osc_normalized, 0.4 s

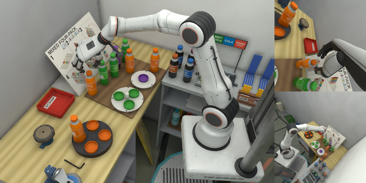R 668 -314 214, 18 -29 -94, 89 46 3, 50, tips 21 31 176, 34 102 178, 9 102 178, -14 57 94, -30 55 85. Camera 360 670 1125, 4 -67 -74, -100 -6 0

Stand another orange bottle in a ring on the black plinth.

[-0.004, -0.005, -0.181, 0.000, 0.000, 0.000, 0.51, 0.006, 0.097, -0.016, -0.006, -0.050, -0.009, -0.002, -0.049, -0.016, 0.001, 0.007, -0.023, 0.000, 0.005, -0.010]
